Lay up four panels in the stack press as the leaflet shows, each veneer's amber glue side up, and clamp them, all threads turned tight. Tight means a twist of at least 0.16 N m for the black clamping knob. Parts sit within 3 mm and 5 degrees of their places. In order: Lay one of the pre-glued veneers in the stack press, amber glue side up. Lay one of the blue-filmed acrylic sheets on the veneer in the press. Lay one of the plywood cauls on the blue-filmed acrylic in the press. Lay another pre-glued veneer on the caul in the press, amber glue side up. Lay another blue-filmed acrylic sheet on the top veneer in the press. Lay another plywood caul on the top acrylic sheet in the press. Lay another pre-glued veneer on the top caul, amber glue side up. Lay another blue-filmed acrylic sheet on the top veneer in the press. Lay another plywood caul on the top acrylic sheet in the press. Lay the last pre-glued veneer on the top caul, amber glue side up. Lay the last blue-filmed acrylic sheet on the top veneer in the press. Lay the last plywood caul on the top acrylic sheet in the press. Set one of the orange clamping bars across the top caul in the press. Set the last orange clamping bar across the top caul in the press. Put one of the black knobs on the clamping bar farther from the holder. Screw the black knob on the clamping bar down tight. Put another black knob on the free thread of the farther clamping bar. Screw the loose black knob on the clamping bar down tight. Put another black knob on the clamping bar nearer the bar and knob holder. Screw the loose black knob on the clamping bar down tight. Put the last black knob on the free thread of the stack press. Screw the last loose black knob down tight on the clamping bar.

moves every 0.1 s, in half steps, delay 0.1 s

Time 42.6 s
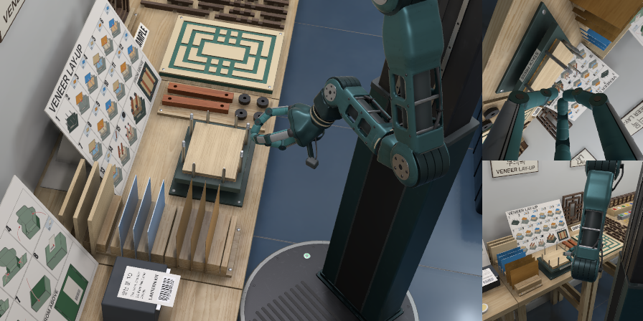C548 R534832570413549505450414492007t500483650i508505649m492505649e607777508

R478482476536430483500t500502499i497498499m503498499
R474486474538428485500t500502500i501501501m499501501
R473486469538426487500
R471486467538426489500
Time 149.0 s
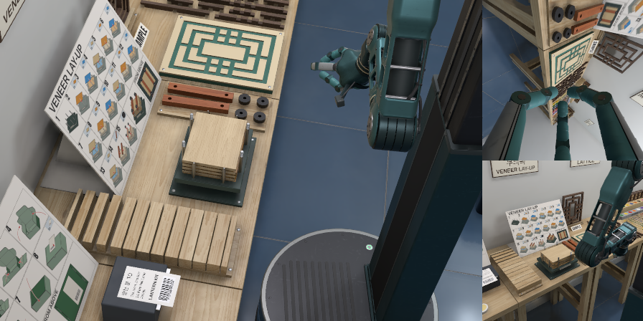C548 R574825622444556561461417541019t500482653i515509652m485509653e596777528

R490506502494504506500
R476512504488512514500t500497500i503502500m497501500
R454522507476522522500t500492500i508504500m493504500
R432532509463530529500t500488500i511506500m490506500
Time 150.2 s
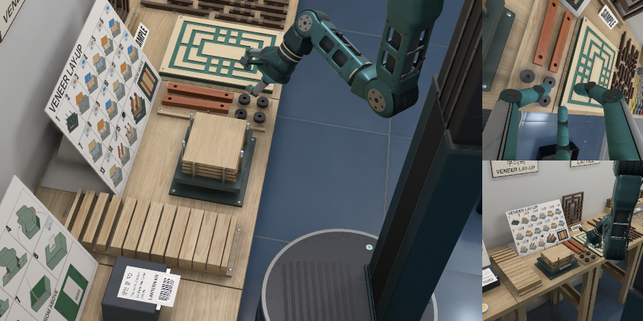C548 R532842627464584541540474588044t500470653i526515652m474515653e600788567

R400520522446566485500
R404518522450568483500
R418516520458564485500
R432514517468558487500
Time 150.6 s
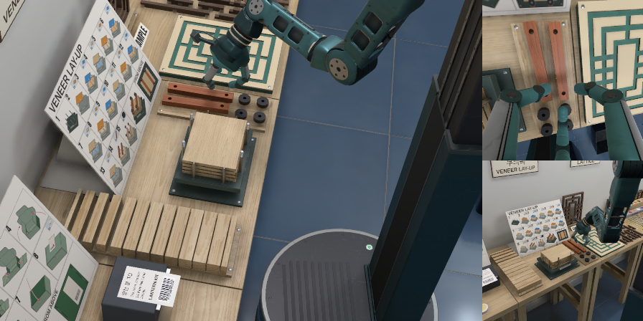C548 R511847631488598517576498565044t500470653i526515652m474515653e579784587

R454508511478542490500
R472504505486526494500
R488502504494514498500
hold
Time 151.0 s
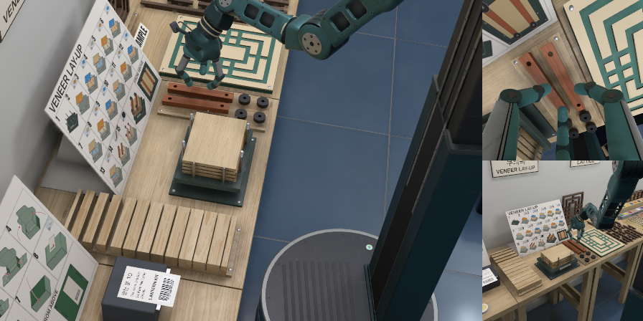C548 R500849632500600501592500538044t500470653i526515652m474515653e566777597

hold
hold
hold
R502508500
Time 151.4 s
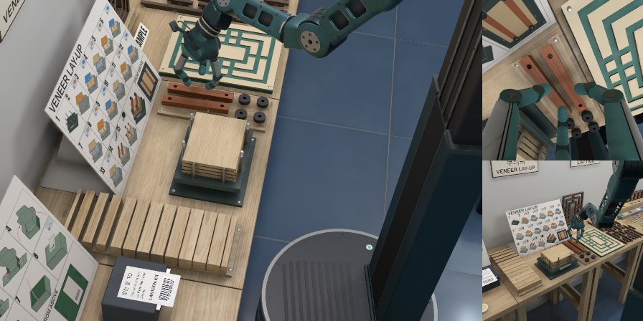C548 R500849632500600500593500536044t500470653i526515652m474515653e566777597

R502518502
R502530502
R502540504
R502544504500502500500
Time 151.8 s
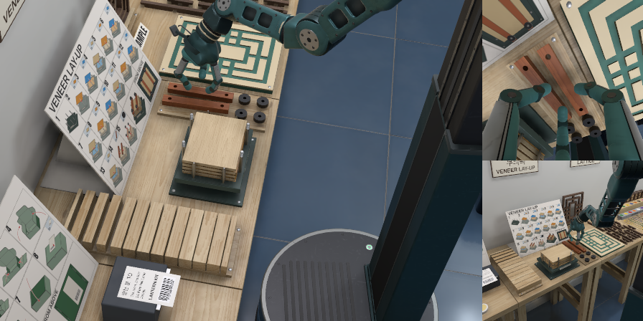C548 R500854633500600500593500536044t500470653i526515652m474515653e565776598

R502538502t500503500i498499500m503498500
R500526502t500505500i496498500m505497500
R500514500t500505500
R500506500t500505500i496498500m505497500
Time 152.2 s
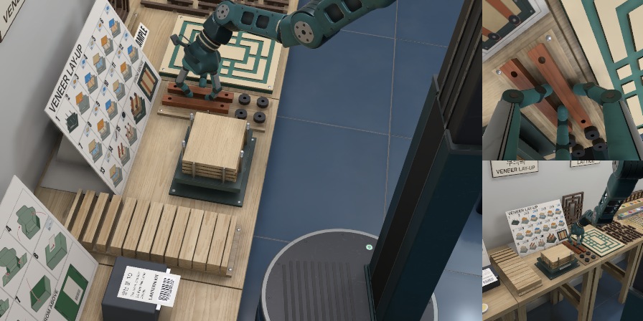C548 R500861633500600500594500535037t500473653i524514652m477513653e562774601

Rt500505500i496498500m505497500
Rt500505500i501500500m501500500
Rt500506500
R500502500t500506499
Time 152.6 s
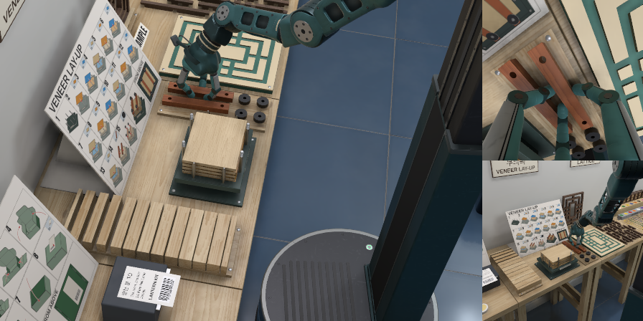C548 R501861633500600500594500535032t500478653i524514653m480511653e562773601

Rt500502498i494497498m505497498
Rt500505497i487493495m511494495
R500498500t500509495i482490492m516491492
R500490500t500510496i482490492
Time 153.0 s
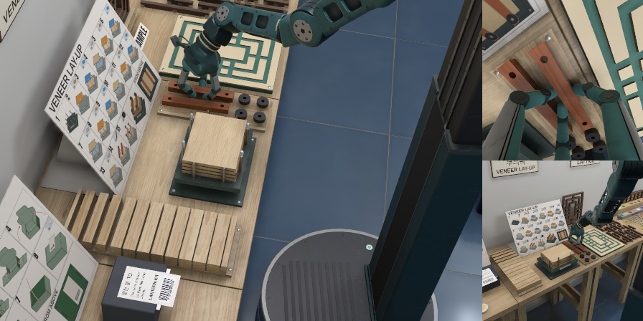C548 R501862633500600500594500535026t500482651i524514652m484509651e562773601

R500480498t500509496i483490493
R500464490
R500450478502500498500
R501438456
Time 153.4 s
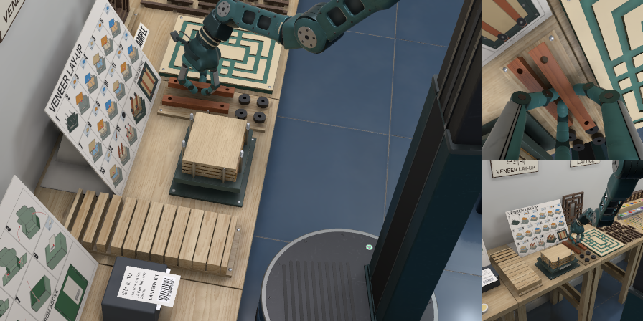C548 R500856632500600500594500535022t500486650i524514653m488507650e564775599

R501432434504500496500
R502432412506500498500
R504436396506500500500
R508440388506500502500
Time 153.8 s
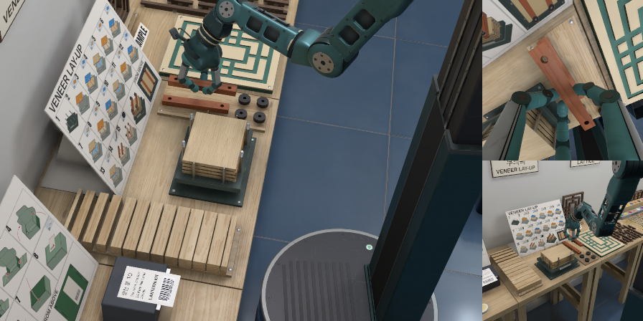C548 R501842617501600504594498535021t500486650i525514653m488507650e572782587

R510442386508500502500
R512450384508500502500
R512460382506498502500
R510474380502498500500
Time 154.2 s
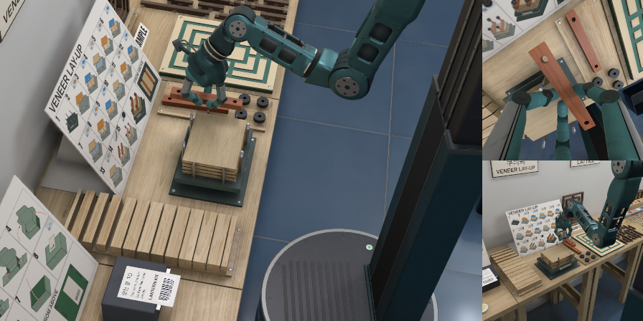C548 R504831593499599510594497535021t500486650i525514653m488507650e582786575

R510486382
R510500394496500496500
R510508412
R509512438
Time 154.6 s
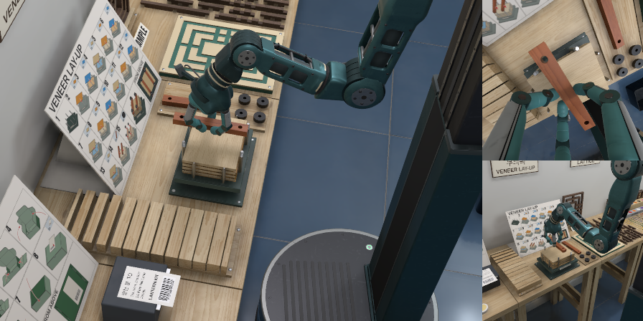C548 R507829569500599510593496536021t500486650i525514653m488507650e587787570

R507512462498500498500
R502508482
hold
hold
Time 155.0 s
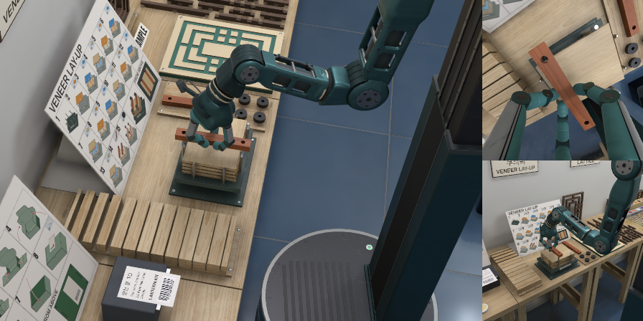C548 R508831562501600509593495536021t500486650i525514653m488507650e588787569

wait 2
R500502500
R500504500500502500500
R500508500
R502510500
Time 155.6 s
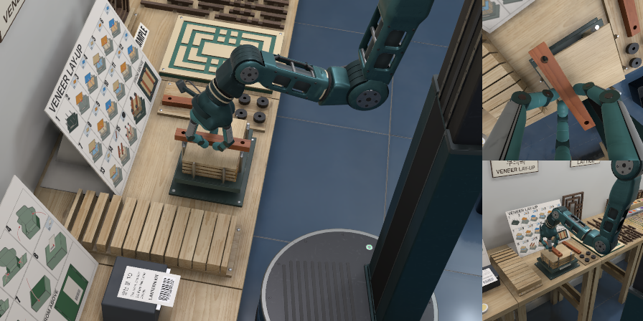C548 R508831562501600509594496535021t500486650i525514653m488507650e588787569

R502510500
R500506500500502500500
R500504500
R500506500
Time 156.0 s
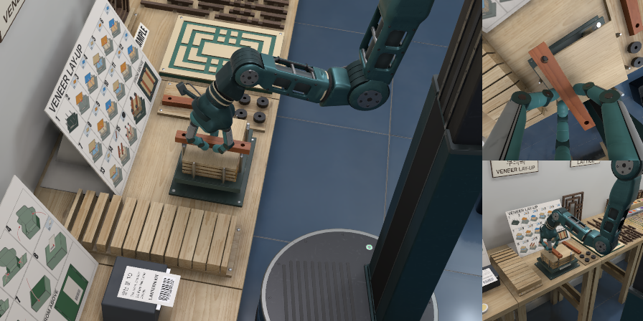C548 R508833562501600509594495534021t500486650i525514653m488507650e589788569

R500510500
R500514500
R500518500
R500520500
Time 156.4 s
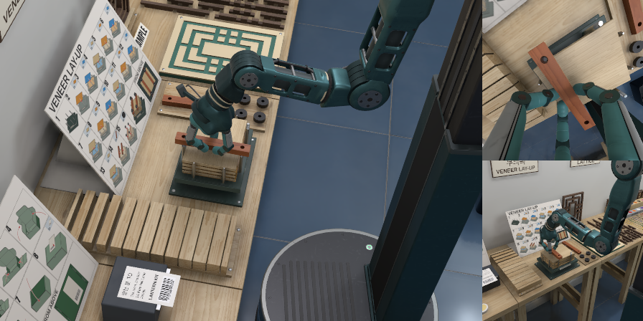C548 R508835562501600509594496534021t500486650i525514653m488507650e589788569

R500520500
R502518500
R502512500
R500508500t500505498m508495496
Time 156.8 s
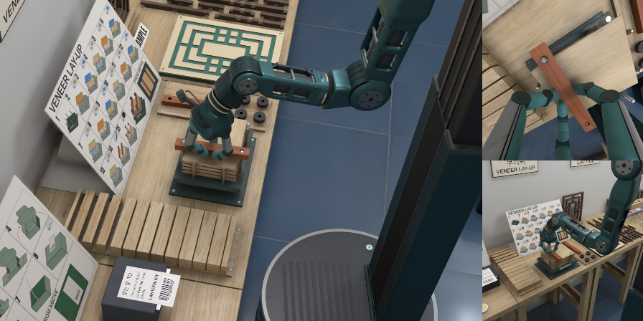C548 R508839562501600509594495534021t500486650i525514653m488507649e589788569

R500506500t500500499i487492494m503498498
Rt500490502i495497498m493504502
Rt500484502i501500499m486508503
Rt500485503i501501500m485509504
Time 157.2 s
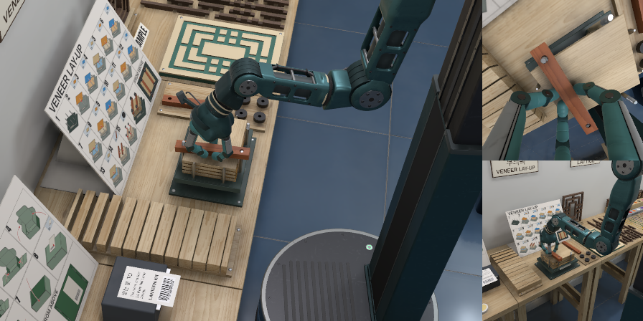C548 R508840562501600509594496534023t500484650i525514653m488507649e589788569

Rt500490502i502501500m488507503
Rt500494501m495503501
Rt500496501m497502501
hold
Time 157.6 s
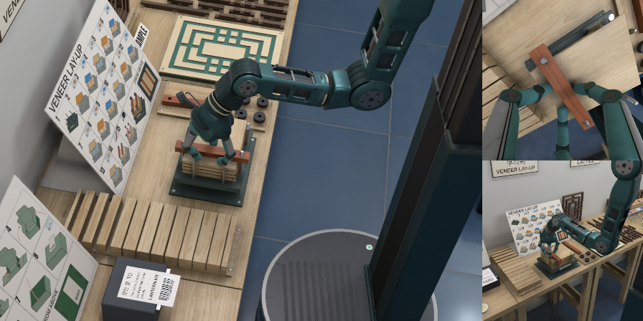C548 R508840562501600509594496534044t500469653i526515653m474515652e590788569

Rm498501500
Rt500499500
hold
R500502500
Rt500501500i498499500
R500500502t500505499i494497498m505497499
R496488508500498502500t500508498i490494497m509495497
R490474518502494504500i492496497
R479458538506486506500t500497501i504502501m497502501
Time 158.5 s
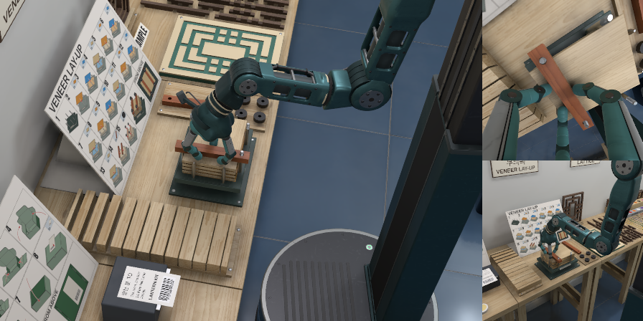C548 R508839563501600509594496534037t500473652i523513652m477514651e590788569

R469450563512478504500t500494502
R462456601518468498500t500495501m501500500
R456472615516464492500t500499500
R458500625508472488500m501500500
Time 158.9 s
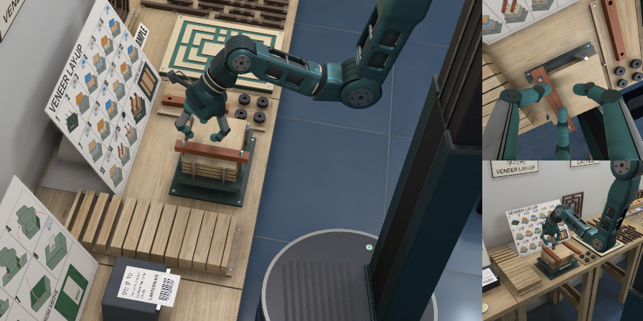C548 R502830575497599516588495548044t500469653i525515652m473516652e584787571

R466524627500484486500
R484546626490502492500
R500560620482520500500
R514566608478530506500
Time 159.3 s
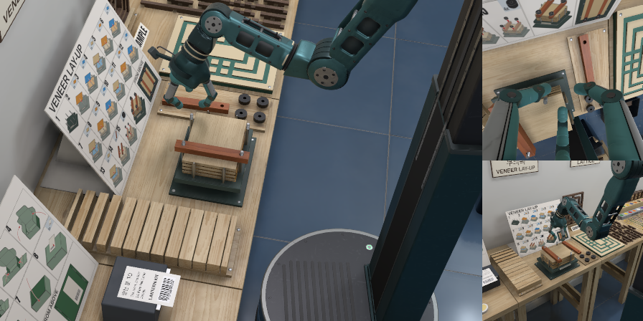C548 R495834601503599516581488558044t500470652i526515652m474515653e569782580

R518564590480530508500
R517550564486524508500
R511532538494516506500
R506516516498508504500
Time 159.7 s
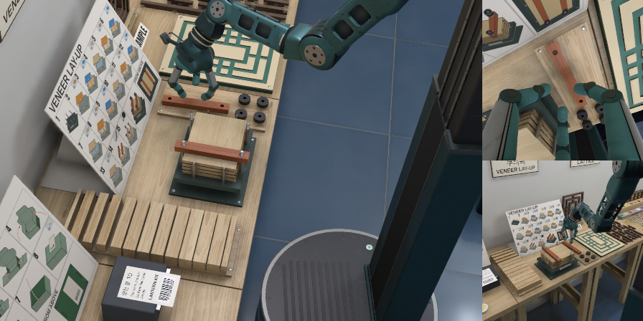C548 R497847620501600501591499542044t500470652i526515652m474515653e567779591

hold
hold
hold
hold
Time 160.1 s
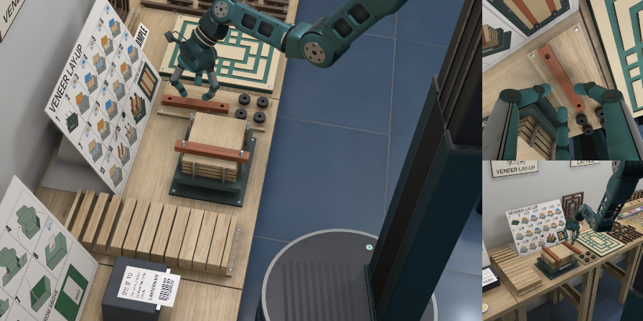C548 R498849622499600500592501538044t500470652i526515652m474515653e567779592

R498508498
R498518498
R498530498502500498500
R500538498
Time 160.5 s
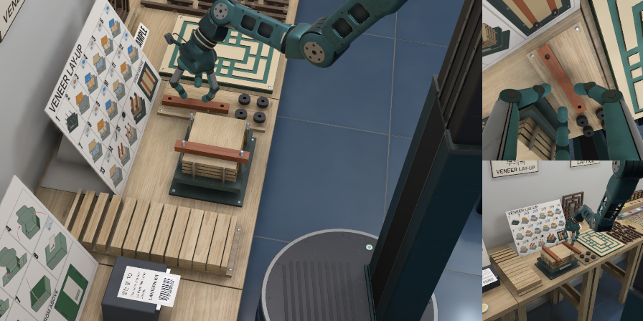C548 R498851622499600500592501538044t500470652i526515652m474515653e567779592

R500542498
R500540498t500502500i498499500m503499500
R498526500t500505500i496497500m504497500
R500514500m504497500
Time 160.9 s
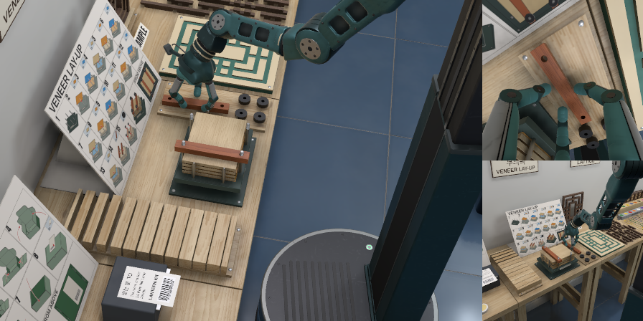C548 R498859622500600501592500539043t500470652i526515653m474515653e564777593

R500506500t500505500i496497500m505497500
R500504500500498500500t500505500i495497500m505497500
Rt500505500i500500499m505497500
Rt500502500i500500499m500500499
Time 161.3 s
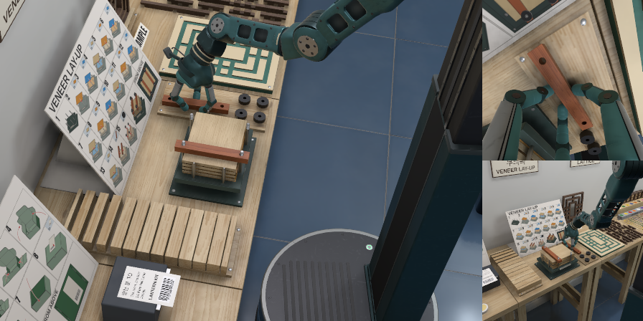C548 R497861622500600501592500539033t500476653i522513653m479512653e563777594

Rt500504498i492495497m506497497
Rt500507497i484491494m511494495
R500498500t500510495i481489491m515492493
R500490500m513493494
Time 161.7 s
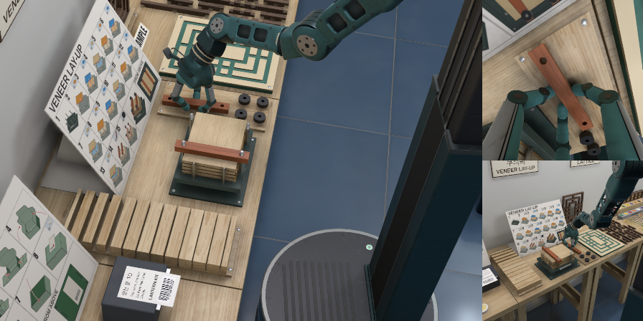C548 R497862622500600501592500539029t500479652i522513653m482510652e563777594

R502480498i482490492m512493494
R502464492t500507497
R504448484498500498500
R509432468498500496500
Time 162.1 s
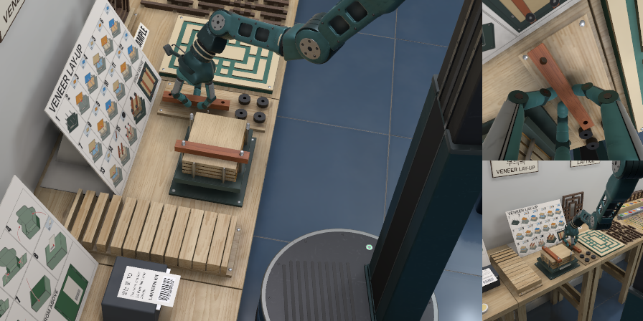C548 R498857621500600501592500539025t500482650i523513653m485509651e565778593

R513422450498500494500
R519420428500500494500
R524424414502500494500
R530436403506502496500
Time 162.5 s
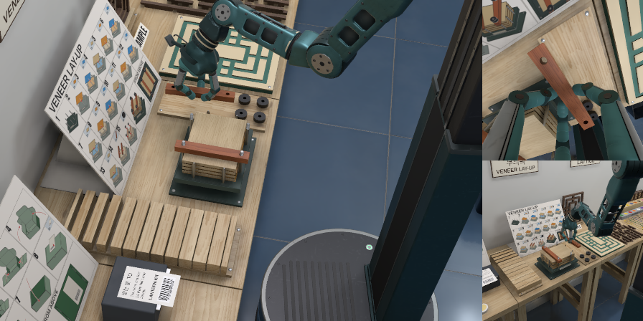C548 R500842612503600500592497539024t500483650i523513653m486508651e572782585

R532448401508502498500
R536466409510504502500
R533482423508504504500
R525496446506504504500
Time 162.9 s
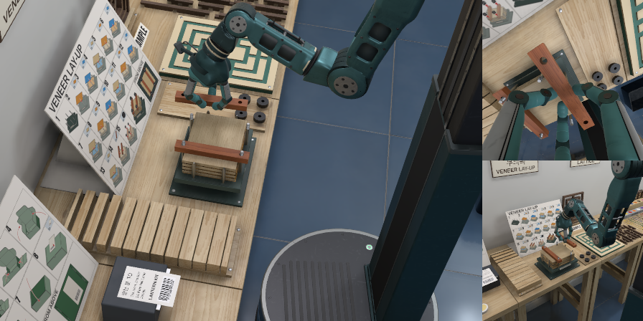C548 R508831592503600506593494537024t500483650i523513653m486508651e583787575

R517502468
R508504486
R502502498500500500500
hold
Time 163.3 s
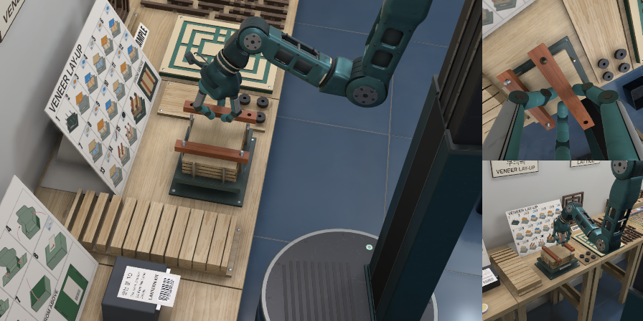C548 R512830584502600509593495535024t500483650i523513653m486508651e590788571

R500500500
hold
hold
R500504500
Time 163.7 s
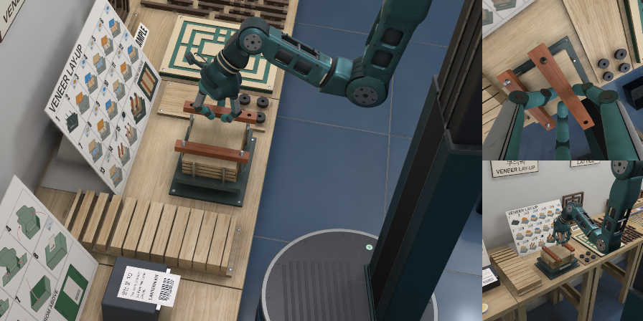C548 R512830584501600509593495535024t500483650i523513653m486508651e590788571

R498506500500502498500
R500508502498502498500
R500510502498502498500
R500510502498502498500
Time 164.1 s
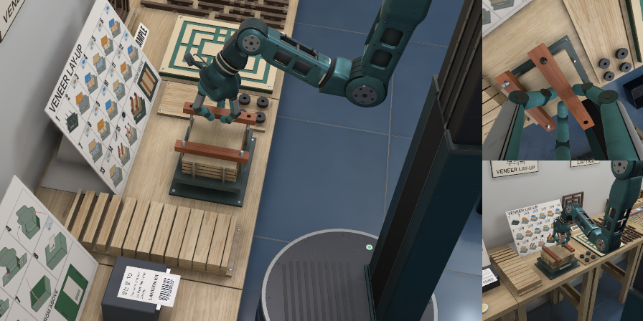C548 R512832584503600508594495534024t500483650i523513653m486508651e590788572

R500506500
R500504500
R500506500
R500510500
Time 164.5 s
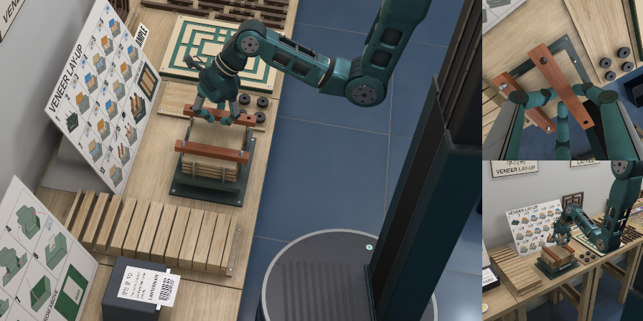C548 R512833584503600508594494534024t500483650i523513653m486508651e590788572

R500514500
R500518500
R502520500
R502520500
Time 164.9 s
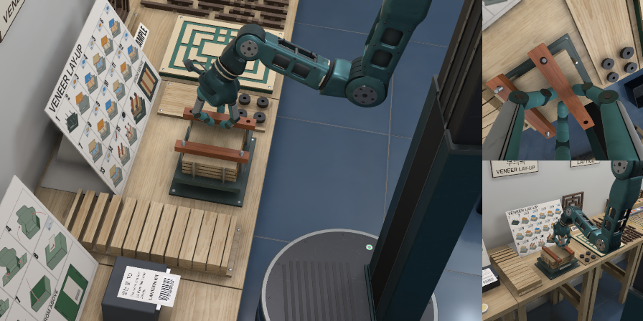C548 R512837584504600508594494534024t500483650i523513653m486508651e590788572

R500516500
R498512500
R498506500
R500504500t500501499i487492494m505497497
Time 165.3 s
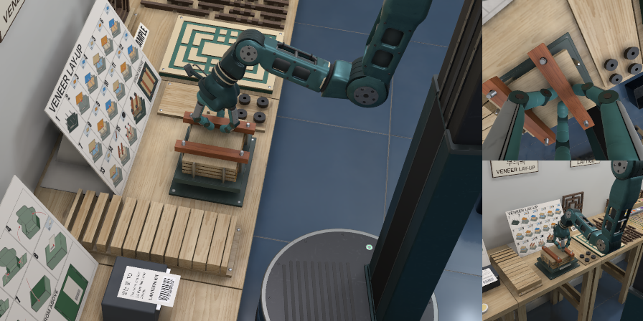C548 R512840585503600508594494534024t500483650i523513653m486508651e591788571

Rt500493501i496498497m496503500
Rt500488502i502501499m489506502
Rt500488502i503502499m488507502
Rt500492502i503502500m489506502
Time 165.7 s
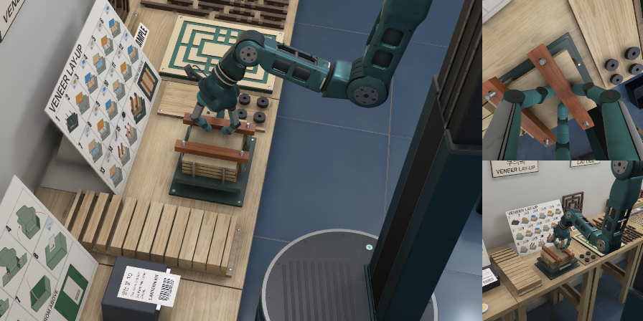C548 R512840585503600508594494534036t500474651i524514652m479512652e591788571

Rm496503500
R500500500t500497501m499500500
R500492500
R500480502i499500500
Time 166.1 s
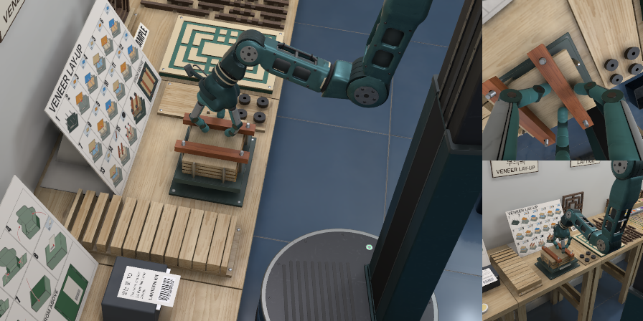C548 R512840585503600508594494534046t500469653i527515652m473516652e591788571

R506466512498498498500t500501500
R516462526496496498500t500503499i498499500m502499500
R529472551494492498500t500504499i497498499m504498499
R545488573494488498500t500502500i499500500m501499500
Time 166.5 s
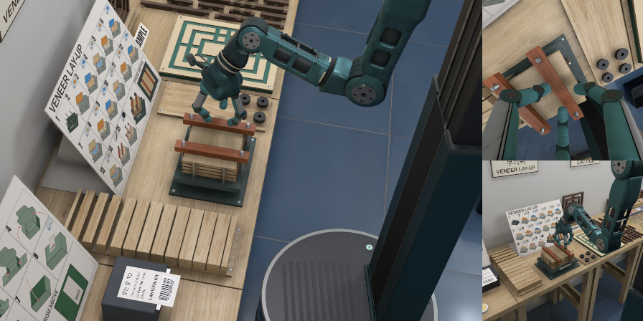C548 R514833588504600506593494536043t500470652i525515652m474515652e590788572

R556514591494480496500t500503499i496498499m504498499
R564538599494474496500t500500501i501500501m499500501
R568554599496470498500
R570558595498470502500
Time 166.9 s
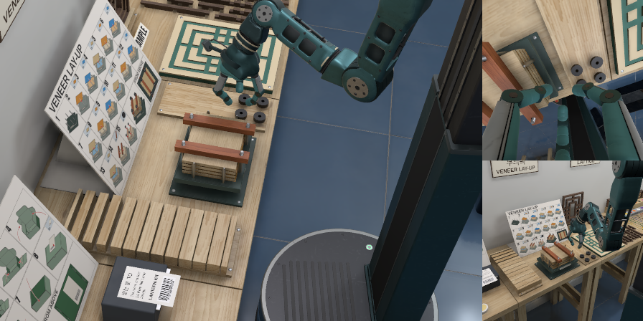C548 R526838608506600502586494550039t500472652i524514652m476514652e590788575

R566554585498472504500
R559546571500478506500
R543534551500484506500
R527522531500490504500
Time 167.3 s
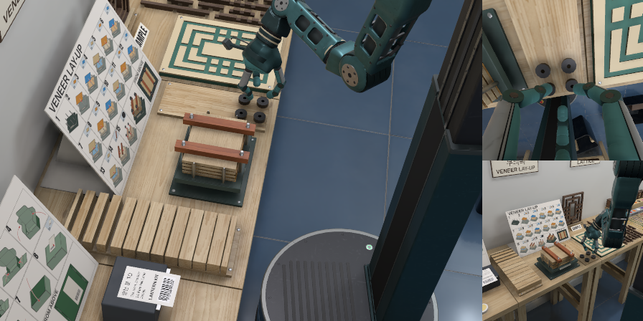C548 R539848625502600500576499565041t500471653i525514653m475514653e590787581

R512510516502496502500
hold
hold
hold
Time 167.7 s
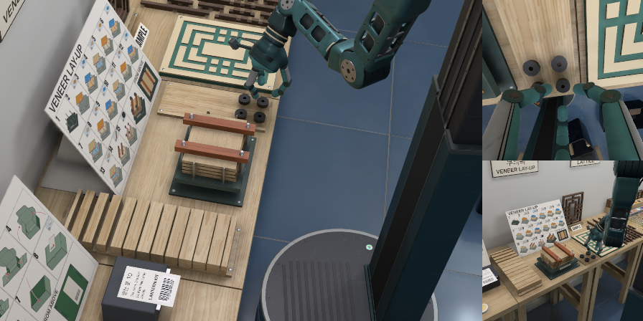C548 R541850628500600501574500567041t500471653i525514653m475514653e590786584

hold
R500506500
R500516500
R498528500
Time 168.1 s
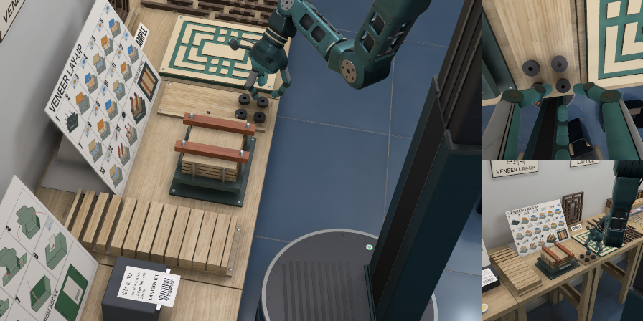C548 R541851628500600501574499567041t500471653i525514653m475514653e590786584

R498538500
R500540500498500502500
R500536500t500504500i497498500m503498500
R500524500t500507500i495497500m505497500
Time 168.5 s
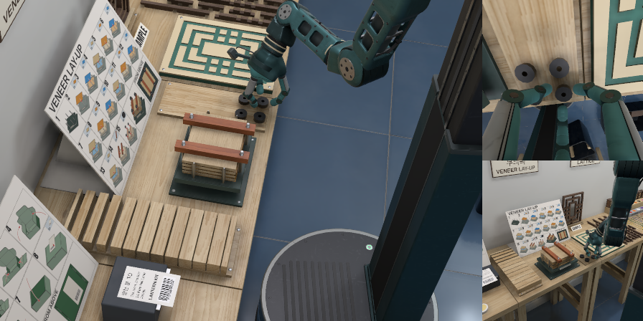C548 R541859628500600500574500567041t500471653i525514653m475514653e589786585

R500512500
R500506500t500507500i495497500m505497500
Rt500507500i495497500m505497500
Rt500502499i499499499m502499499
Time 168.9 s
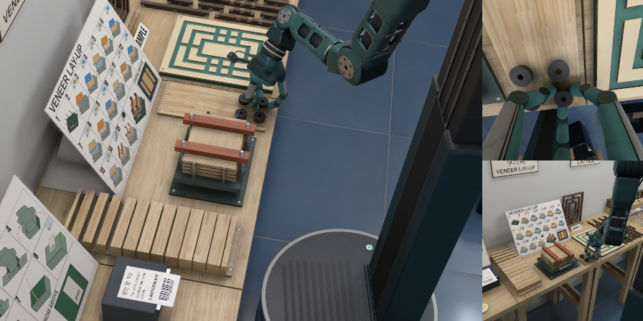C548 R541862628499600500574501567028t500479653i520511653m480512653e588786586

Rt500506497i493496496m508495496
Rt500511495i486492493m514492493
Rt500512494i485491492m515492492
Rt500509495i488493494m512493494
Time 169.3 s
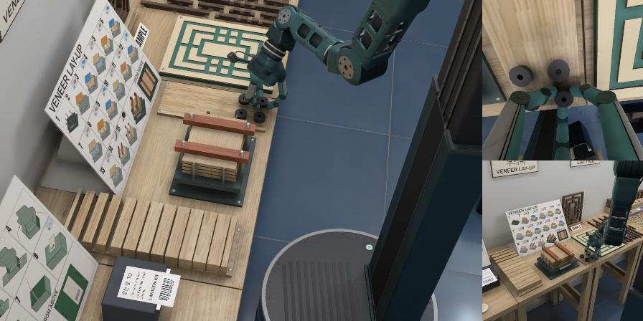C548 R541862628499600500574501567025t500481653i519511652m481511652e588786586

R500490498t500509496
R498478498
R488462490498496500500
R476450480494492500500
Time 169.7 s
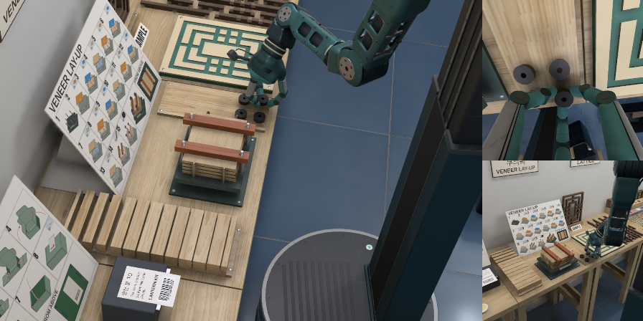C548 R541859627499600500574501567025t500481652i519511652m482511652e589786585

R457442463492486502500
R439438449488480502500i487493494m512494494
R425438435486474504500m512494494
R419442426486470504500t500511495i485492493m514493493
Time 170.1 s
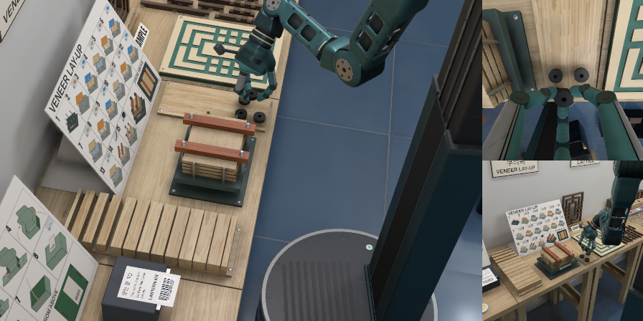C548 R531846618499600493566506575025t500481652i519511652m482511652e586786585

R417446420488468504500t500512494i484491491m516492492
R418450416492468506500t500513494i483490491m516491492
R418454412496464506500
R420458411498460506500m517492492
